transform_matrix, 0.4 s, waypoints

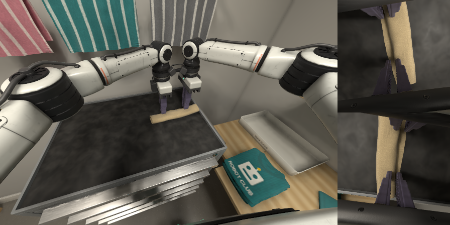R 564 -154 995, 0 0 -100, 99 15 0, 11. L 548 -39 993, -1 0 -100, -99 -15 1, 11. Base. Head -8 45. Camera 151 -11 1374, 70 -10 -71, -14 -99 0
right matrix: -0.146 0.989 -0.003 0.564 0.989 0.146 0.002 -0.154 0.003 -0.003 -1.000 0.995; gripper: 0.011
left matrix: 0.146 -0.989 -0.009 0.548 -0.989 -0.146 0.004 -0.039 -0.005 0.008 -1.000 0.993; gripper: 0.011
base: 0.000 0.000 0.000
head: -0.139 0.787

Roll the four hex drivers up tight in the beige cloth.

right matrix: -0.153 0.988 0.003 0.537 0.988 0.153 -0.002 -0.158 -0.003 0.002 -1.000 1.008
left matrix: 0.146 -0.989 -0.010 0.521 -0.989 -0.146 0.004 -0.042 -0.005 0.009 -1.000 1.006
base: 0.000 0.000 0.001
head: -0.139 0.784
